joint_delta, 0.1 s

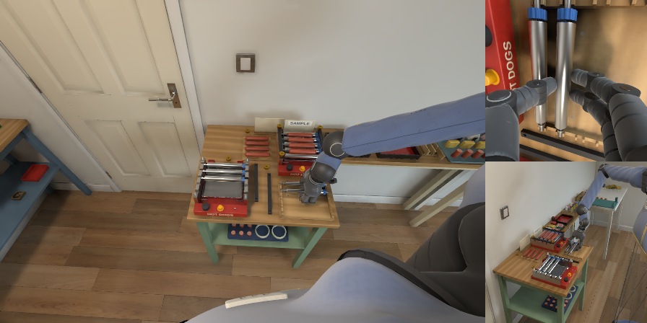R joints 80 71 -122 124 -49 -40 -25, 518 -455 32, 25 -11 -96, -89 36 -27, 18, tips 0 -25 176, 15 16 179, -15 16 178. Torso joints 879. Base. Head -19 51. Camera 126 -34 869, 60 -20 -78, -33 -94 0

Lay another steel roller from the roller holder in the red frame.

R500498500497500503501483t500523491i500484492m500484492 B500500500
